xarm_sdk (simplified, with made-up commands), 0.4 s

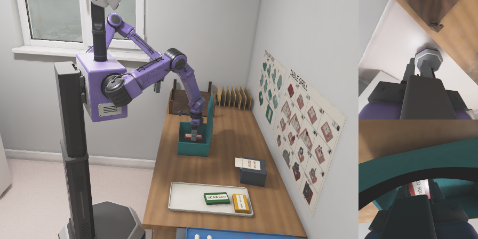R 525 -135 29, -1 0 -100, -48 -88 0, 50. L 464 279 168, -1 0 -100, 3 -100 0, 20. Base. Camera -248 -1392 835, 43 79 -43, 89 -45 6
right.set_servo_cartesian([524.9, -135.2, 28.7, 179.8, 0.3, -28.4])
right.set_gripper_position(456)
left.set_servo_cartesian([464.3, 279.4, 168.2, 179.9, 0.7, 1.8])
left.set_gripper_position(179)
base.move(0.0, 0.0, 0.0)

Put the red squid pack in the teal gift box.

right.set_servo_cartesian([524.6, -134.9, 18.6, 180.1, -0.1, -28.4])
right.set_gripper_position(556)
left.set_servo_cartesian([463.5, 279.3, 168.6, 179.9, 0.6, 1.8])
